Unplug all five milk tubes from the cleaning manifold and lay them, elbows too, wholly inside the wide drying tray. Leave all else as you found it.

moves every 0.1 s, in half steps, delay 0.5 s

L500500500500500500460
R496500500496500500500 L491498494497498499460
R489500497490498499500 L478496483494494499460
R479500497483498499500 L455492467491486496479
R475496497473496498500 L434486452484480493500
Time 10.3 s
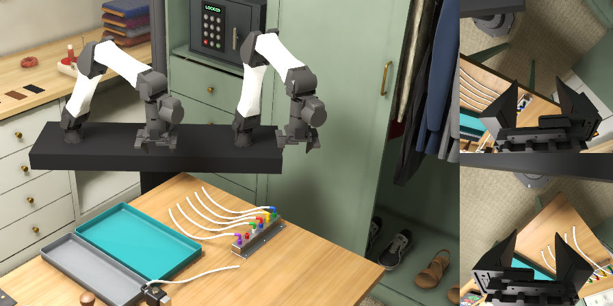C530 R449734653501600500600499501075 L556727647501600500600499501075

R471492499467494497500 L420480437479476492500
R470490498465492496500 L416474430476474492500
R467490497465494496500 L414476427477472491500
R467492497464494499500 L412474423475472490500
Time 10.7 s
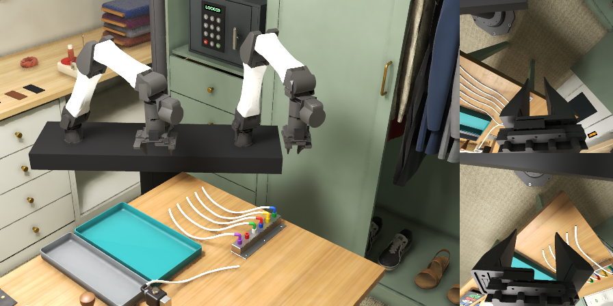C530 R447735653500600498600500501075 L554727645501600499600499503025

R466494498464494499500 L409476423475472490500
R466492498466492498500 L409478427476474492500
R470492498471494499500 L409482427477474491500
R477494498476496499500 L409484427479472492500
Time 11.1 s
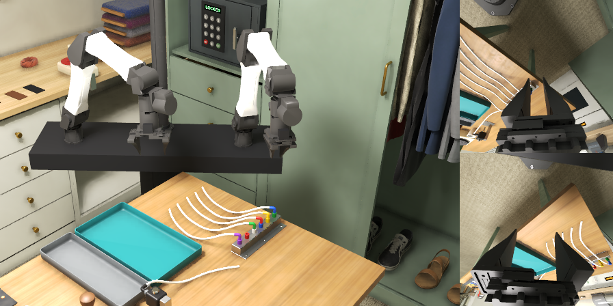C530 R442735653502598479600499504075 L539725634505599489598497519025

R486496500483498499500 L410486429479472492500
L410484432479472492500
R496496500496498500500 L412482435480474491500
L413482437480474491500
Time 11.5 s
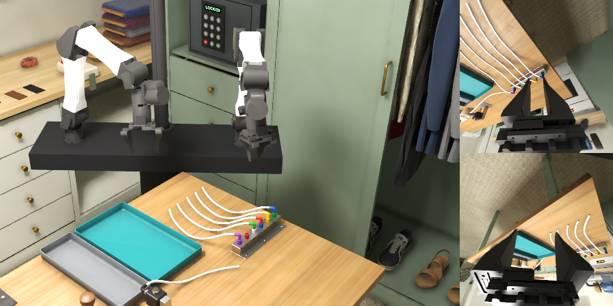C530 R436734652504591459600499508075 L522721622514596476593496536025

L426486447483478492500
L442492461489484493500
L465498477495490496500
L481502488
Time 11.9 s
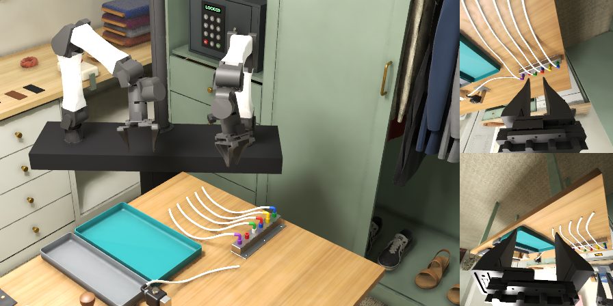C530 R434734652505587451600500509075 L506718609523591467585497553025

hold
hold
hold
L505512490495494496506
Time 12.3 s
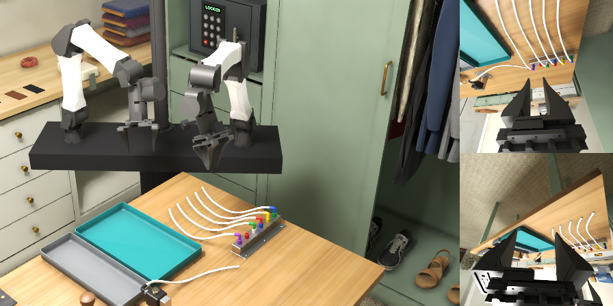C530 R434734652505587451600500509075 L493715600531587461578500563025

L512522478490490492500
L518536465484486486500
L524544456478482483500
L534552448474478481500
L536556444474476481500
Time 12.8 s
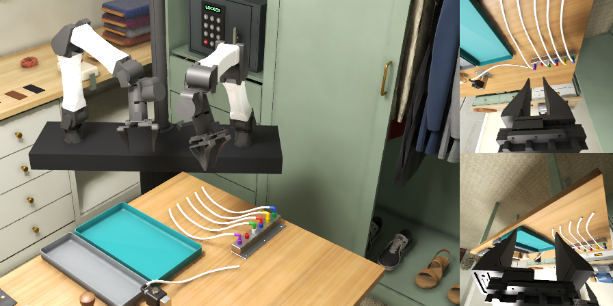C530 R434734652505587451600500509075 L492715599532587461577501564025

L536558442474476481500
L541560441474476481500
L545570443478480483500
L546576445485484488500
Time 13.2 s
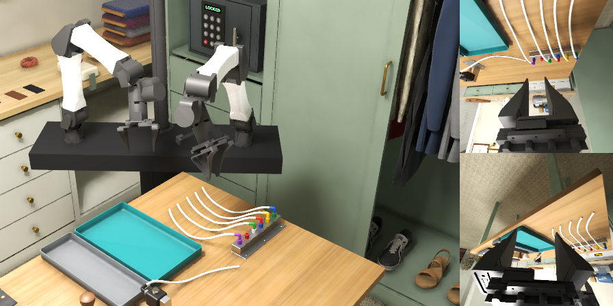C530 R434734652505587451600500509075 L496720592542579455570504571031

L538574452496490493500
L530564462504494495500
L523550469508498495500
L519536469508498497500
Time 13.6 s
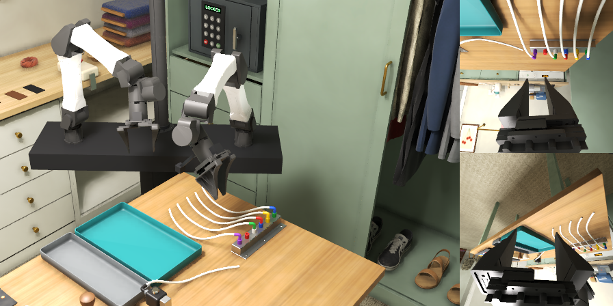C530 R434734652505587451600500509075 L501729582557564448561510579031

L515522479
hold
hold
hold
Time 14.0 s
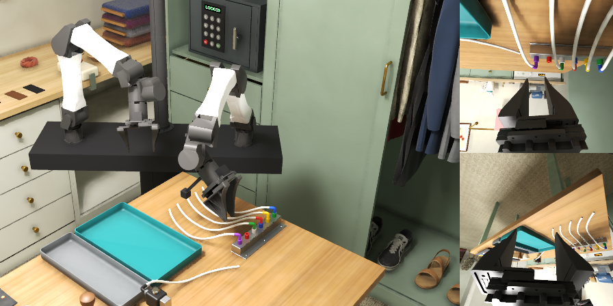C530 R434734652505587451600500509075 L507740574562561450556510582031

L514524489509502499500
L522536479513502499500
L528544477513500499500
L527540483513500499500
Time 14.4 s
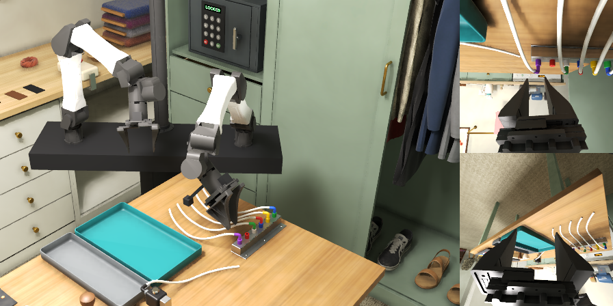C530 R434734652505587451600500509075 L509743571563561452556508583031

L520530490
L514522491507500500500
hold
hold
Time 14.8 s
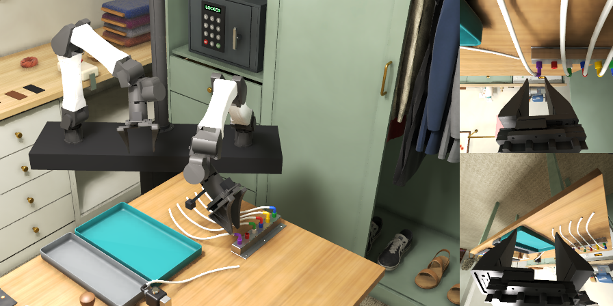C530 R434734652505587451600500509075 L511746568563563454556504582031

hold
L506512501504502500495
hold
L503512501506500501495
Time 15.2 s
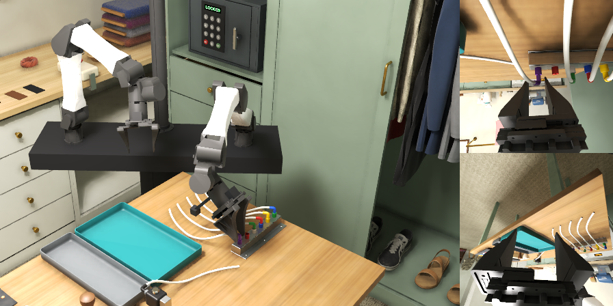C530 R434734652505587451600500509075 L514750566563564457556500583031

L503514501504500502500
L503512501503500501495
hold
L502512499501500502495
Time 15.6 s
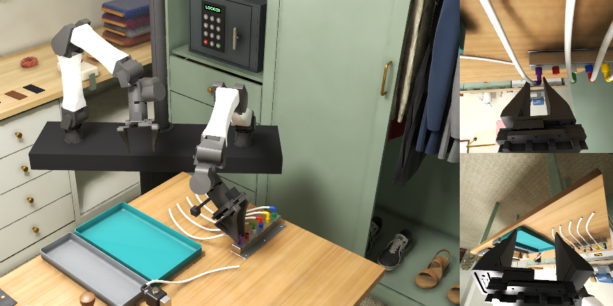C530 R434734652505587451600500509075 L515750566564564457556500583026

hold
L498512497499500503497
hold
L496512493498500504497
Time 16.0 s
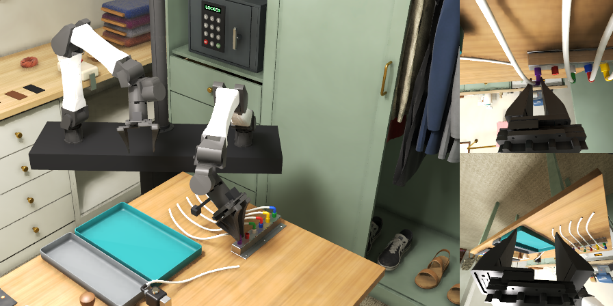C530 R434734652505587451600500509075 L515750566563564457557499582017

hold
L497506492
L498486482489498502500
L501458471481496500500
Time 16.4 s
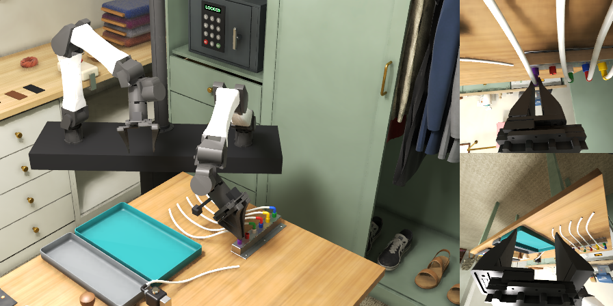C530 R434734652505587451600500509075 L515750567564564458556497583008

L508424460469494500500
L511392450460492497500
L511366443452490495500
L515344438445488495500
L521328432439486493500
L520310431436484493500
L518284442435484494500
L508264457434486497500
L482292495448492504500
L455352526466498510500
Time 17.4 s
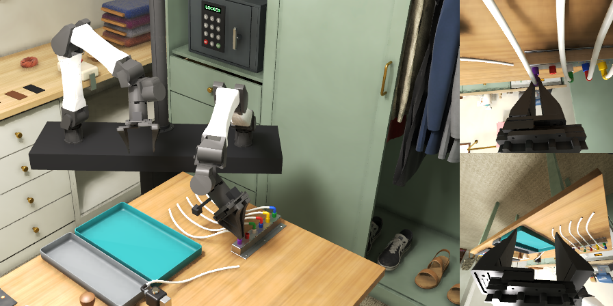C530 R434734652505587451600500509075 L516748567565563458556498583007

L428410548481504512500
L414440559489506512500
L414450570491506513500
L418444573490506514500
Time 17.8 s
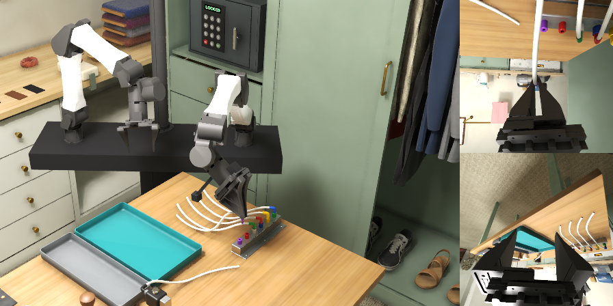C530 R434734652505587451600500509075 L516723563568552448552515584007

L421436573486506516500
L419432570485506517500
L418434568486508516500
L417438567488508515500
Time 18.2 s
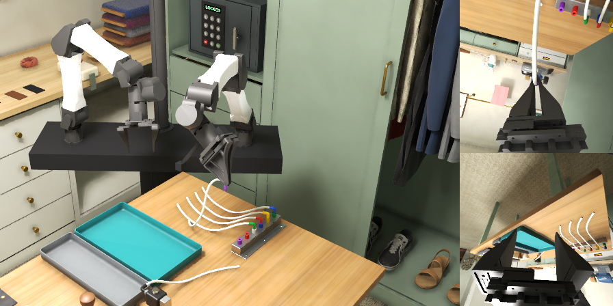C530 R434734652505587451600500509075 L503707570561551440553531579007

L415436568486508516500
L415432568485506517500
L419428567485506517500
L426430563485506517500
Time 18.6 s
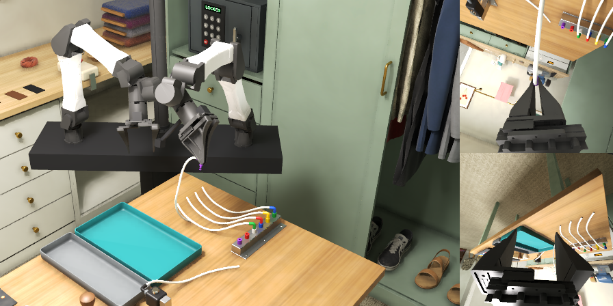C530 R434734652505587451600500509075 L487698582552552433552542574007

L444442550486506516500
L459458536490504511500
L476470522
hold
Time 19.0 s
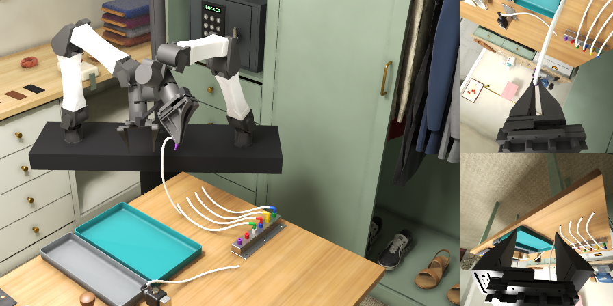C530 R434734652505587451600500509075 L470690594543553427552551569007

hold
hold
hold
hold
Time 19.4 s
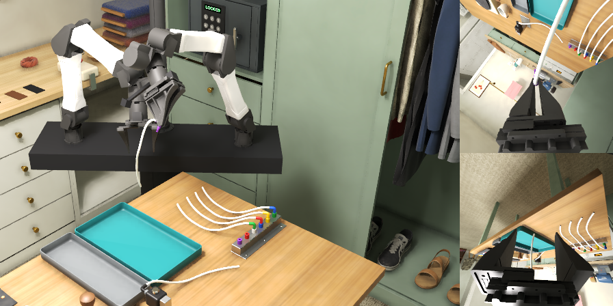C530 R434734652505587451600500509075 L459682602536552423550559563007

hold
hold
hold
hold
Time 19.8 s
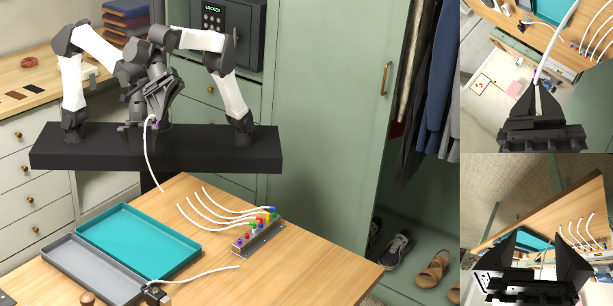C530 R434734652505587451600500509075 L459680603535552422550560563007

hold
hold
hold
hold
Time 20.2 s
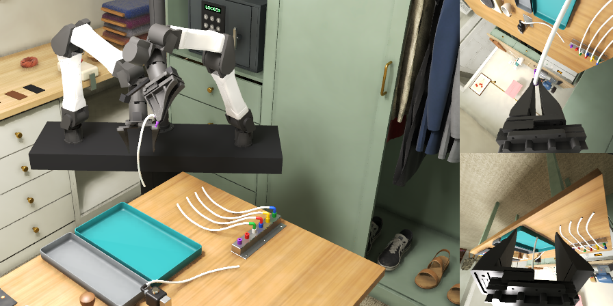C530 R434734652505587451600500509075 L459680603535552422550560562007

hold
hold
hold
L481500488493500504500
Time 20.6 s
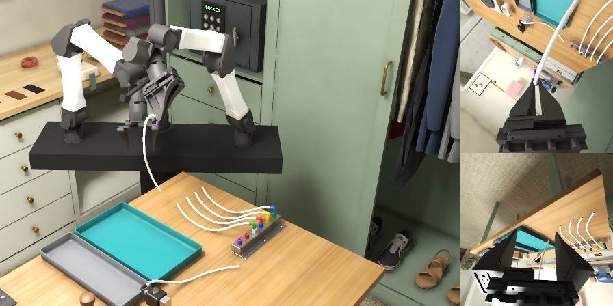C530 R434734652505587451600500509075 L459680603535552422550560562007

L458502475489504509500
L429504455483508518500
L412514442481510522500
L414538427483510522500
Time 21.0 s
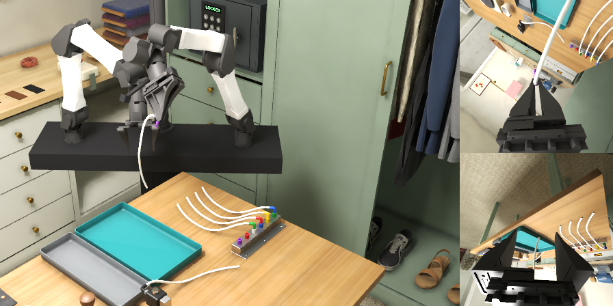C530 R434734652505587451600500509075 L459680603535552422550560562007

L436562417492510517500
L477584422504506507500
L523596428514500496500
L558604438521494489500
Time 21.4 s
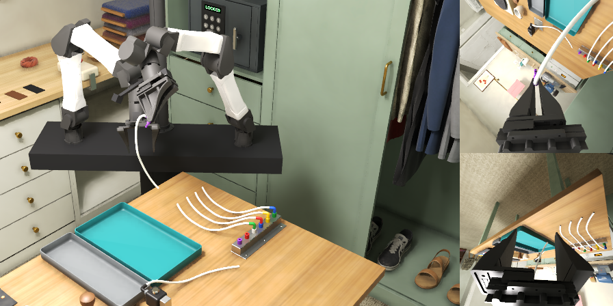C530 R434734652505587451600500509075 L451679598529548417545569556007

L571606444524492485500
L574608449525492487500
L573610451526494486500
L569616452526496486500
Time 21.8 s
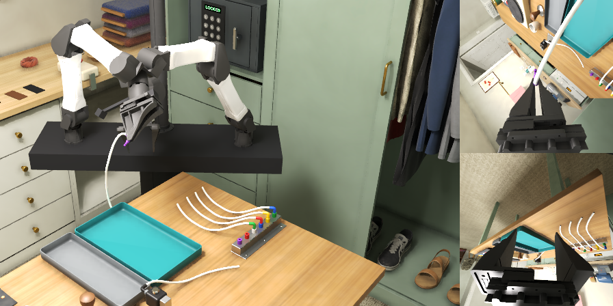C530 R434734652505587451600500509075 L442688584520547414541576551007

L563622453528496487500
L557620455527498490500
L552616458526500493500
L546614461526502496500
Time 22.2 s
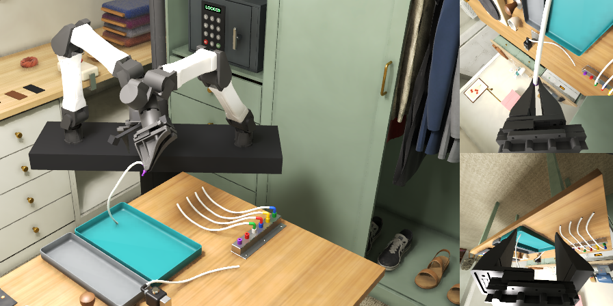C530 R434734652505587451600500509075 L455705574528555422543566562007

L540612466526502496500
L531606474522502498500
L524596485518502498500
L517584494515502498500
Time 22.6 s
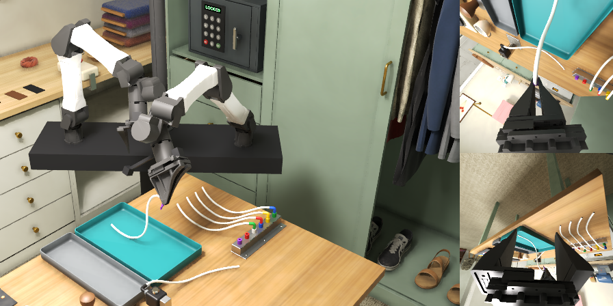C530 R434734652505587451600500509075 L466726566535565432546551573007

L510574494511502498500
L505568497
L502558499504500500500
L503546501
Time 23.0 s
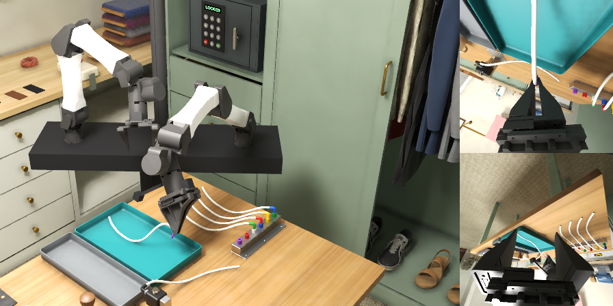C530 R434734652505587451600500509075 L472744560536573442548540578007

L506536501
L503524501504500500500
hold
hold
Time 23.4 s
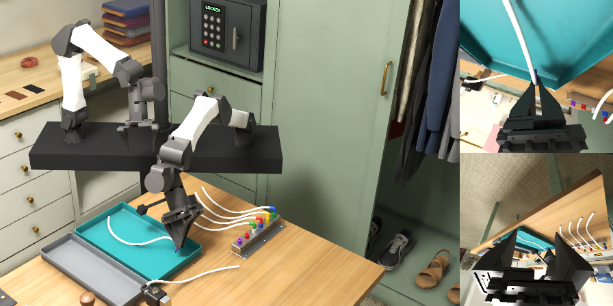C530 R434734652505587451600500509075 L473755560536575445549535580007

L504522502503500501518
hold
L504522502
hold
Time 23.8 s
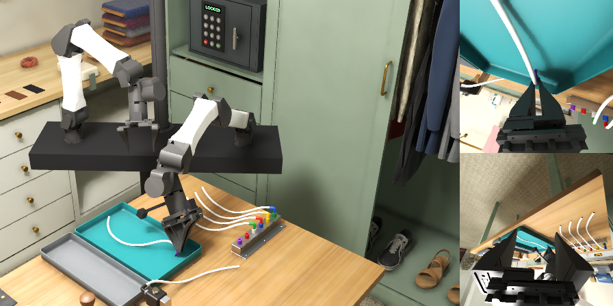C530 R434734652505587451600500509075 L473757560536576446549534580007

L504512502
L502498511
L499480522503500498500
L497448537
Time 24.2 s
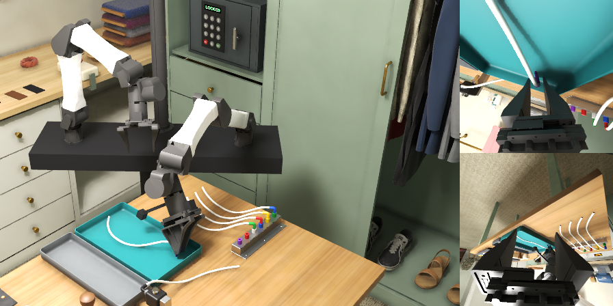C530 R434734652505587451600500509075 L473758560536576445549535580025

L495412548501498497504
L506390558498496497500
L527390566498494497500
L560418566503490493500
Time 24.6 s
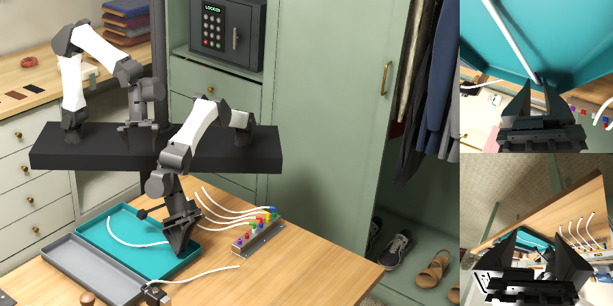C530 R434734652505587451600500509075 L473758560536576446549534580025

L582450562507488493500
L605476554512486493500
R499496498 L622486551515486493500
L627486548515486493500
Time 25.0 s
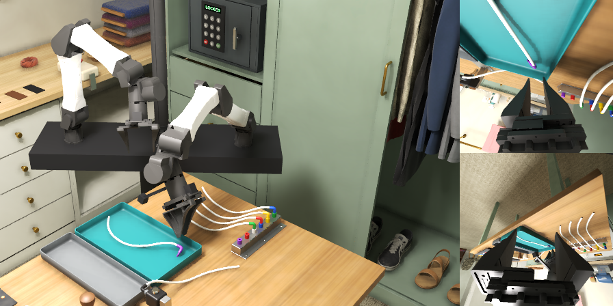C530 R434734652505587451600500509075 L475746569539576448548531582025

L621488542513488494500
L612502528516490495500
L600520513518492498500
L578536496517496501500
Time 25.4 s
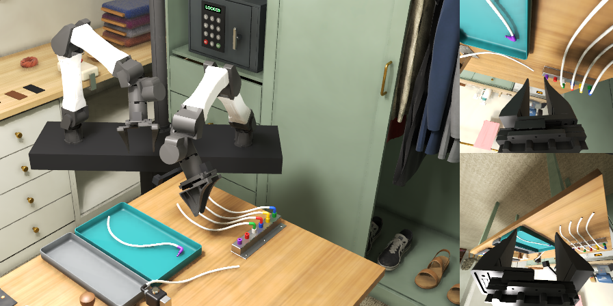C530 R434734652504587451600500509075 L489739579545577455544525586029

L554550485517498501500
L538554481517500501500
L528548485517500501500
L522538491515500502500
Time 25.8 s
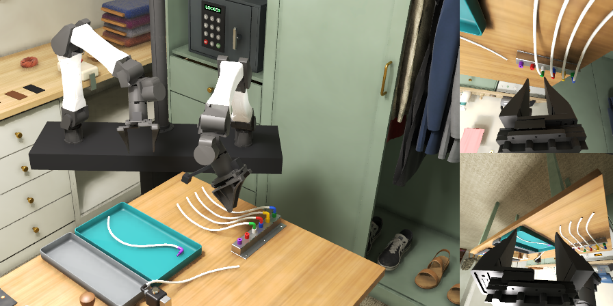C530 R434734652505587451600500509075 L511739585552579466538515592029

L520528490513500501500
L516522492510500501500
L510518494
L506516498506500501500
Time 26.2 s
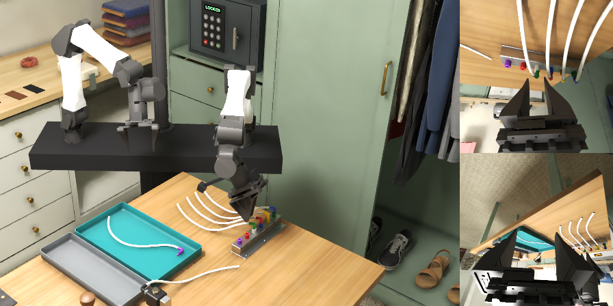C530 R434734652505587451600500509075 L521746582552581474536506593029

hold
hold
hold
L501508502503500501495
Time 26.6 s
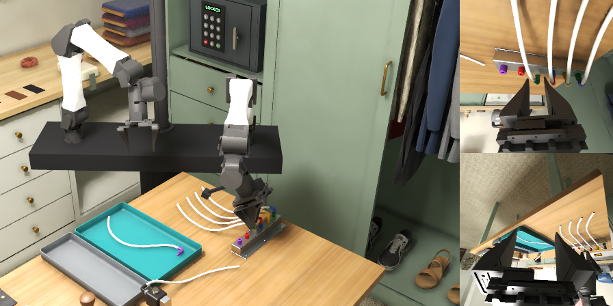C530 R434734652505587451600500509075 L524750580552583479536501593029

hold
L503510501503500501495
L503510501503500501495
L501508502503502501495
L501508502503502501495
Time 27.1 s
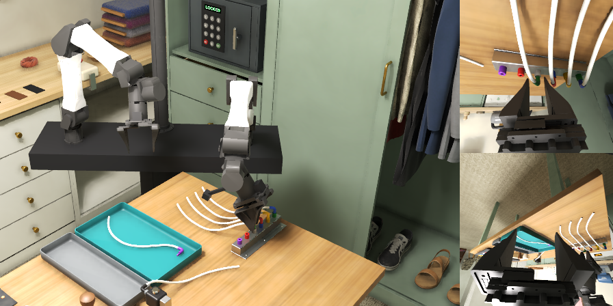C530 R434734652505587451600500509075 L524750580552583480536500593029

L503508501503500501495
L503508501503500501495
hold
L498508497499500503497
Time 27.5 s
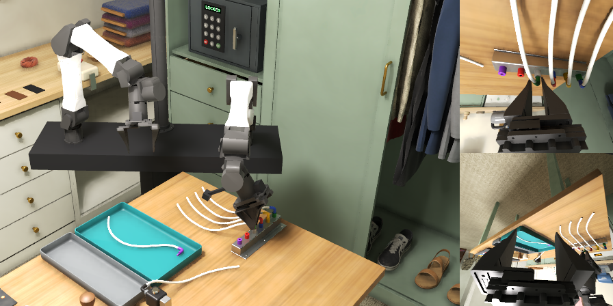C530 R434734652505587451600500509075 L524750580552583480536500593019

hold
hold
L498506494
L501490487496500500500
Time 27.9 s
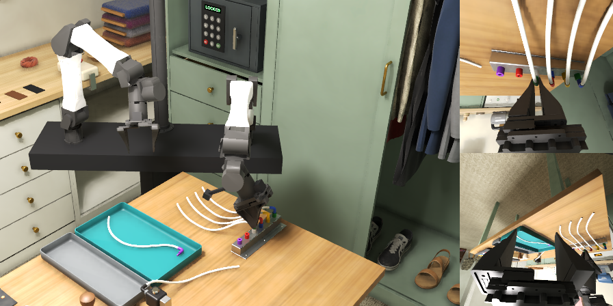C530 R434734652505587451600500509075 L525750581553583481536499593009

L503470479487498499500
L507444470481498496500
L512420462472496494500
L516402454469496491500
L519388448463494490500
L521378444460494490500
L523372443456494487500
L516364457
L502372492475498497500
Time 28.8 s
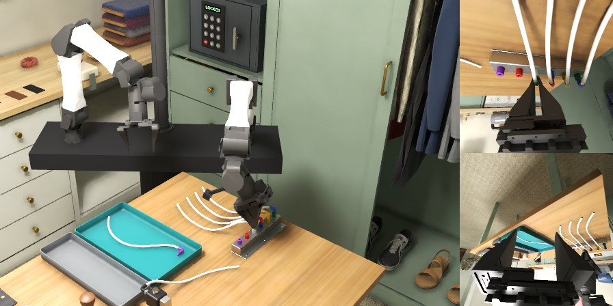C530 R434734652504587451600500509075 L524750581553583480536499593008

L477390519483500503500
L448410538488504507500
L423420546488508510500
L412426551485510514500
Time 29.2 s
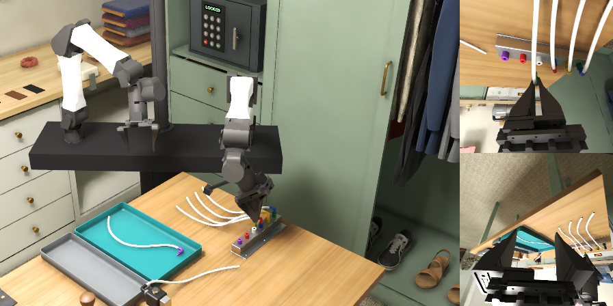C530 R434734652504587451600500509075 L526740577555579474535506593008

L406428557485510517500
L402426559485510517500
L399426561486512516500
L397428562486512516500
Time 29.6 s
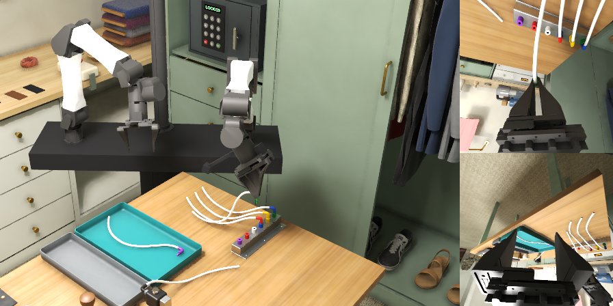C530 R434734652504587451600500509075 L523721578555576464535518592008

L400430563487510517500
L404432561487510517500
L405432555485510517500
L405428548483512518500
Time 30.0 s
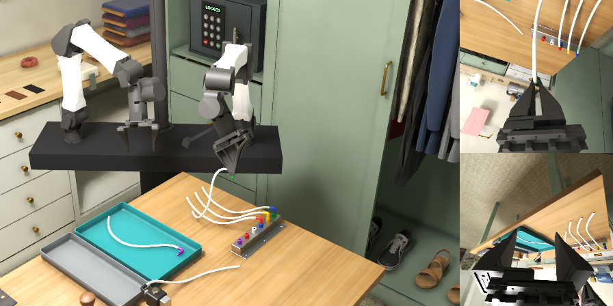C530 R434734652505587451600500509075 L506708586545576453539531587008

L405422548481510519500
L414422547482510516500
L434436542485508514500
L456450532488504510500
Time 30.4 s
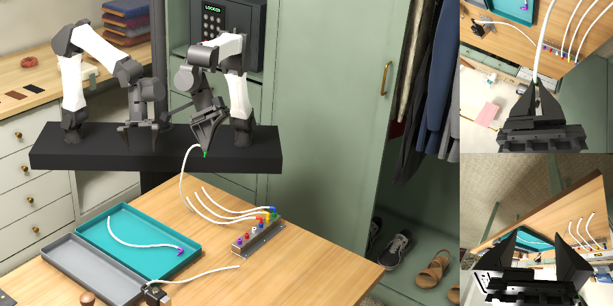C530 R434734652504587451600500509075 L487697597534576445541541581008

L478466521
L493476511495500503500
hold
hold
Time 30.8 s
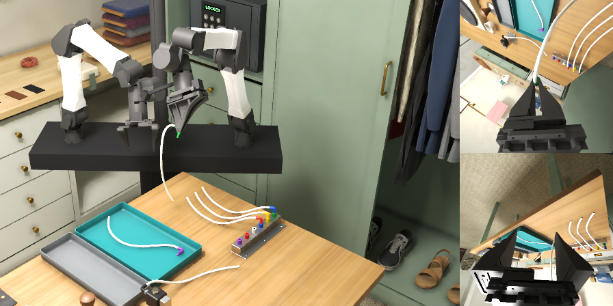C530 R434734652505587451600500509075 L470687605522574436542552574008

hold
hold
hold
hold
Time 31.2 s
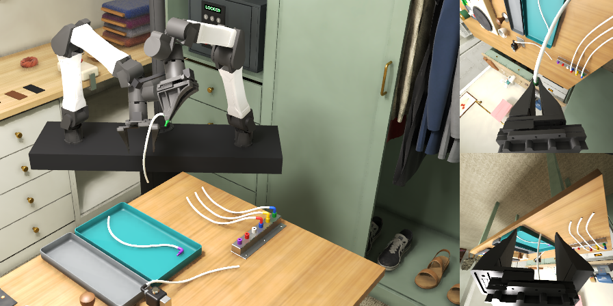C530 R434734652504587451600500509075 L464682608517572433542557571008

hold
hold
hold
hold
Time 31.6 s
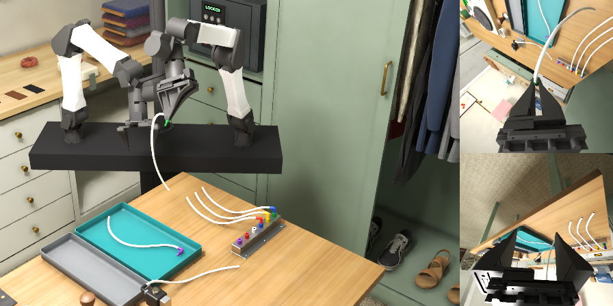C530 R434734652504587451600500509075 L463682609517572432542557571008

hold
hold
hold
hold
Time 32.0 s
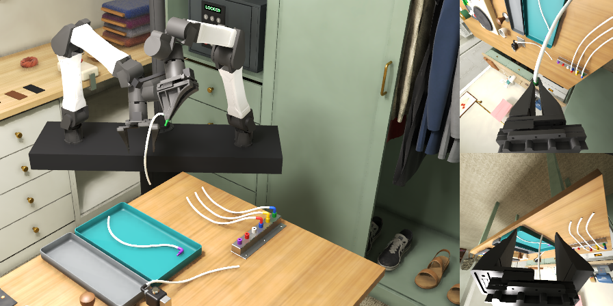C530 R434734652504587451600500509075 L463682609517572432542557571008

L483488492492502503500
L462490477487504506500
L433492454479508511500
L412498435475510513500
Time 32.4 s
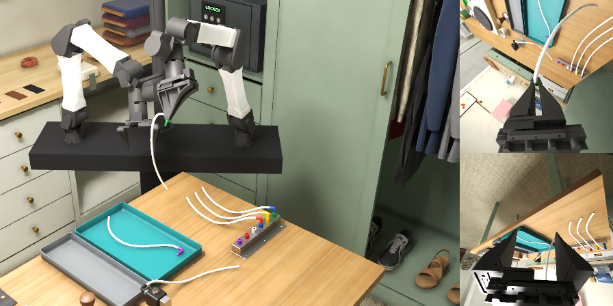C530 R434734652504587451600500509075 L463682609517572432542557571008

L401508425474512512500
L400518421475512509500
L415532414478512507500
L441546410484508505500
